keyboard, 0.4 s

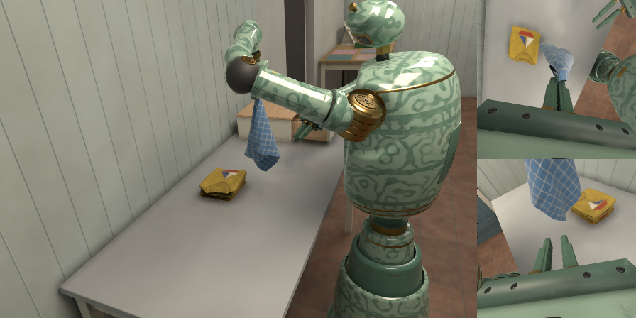R 193 570 1349, -70 49 -51, -59 -1 80, 17. L 24 347 1225, 4 99 13, 94 1 -35, 2. Base. Camera 1558, -4 43 90, 100 9 0

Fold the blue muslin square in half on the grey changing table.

L> x2 B 1 -89 3.9
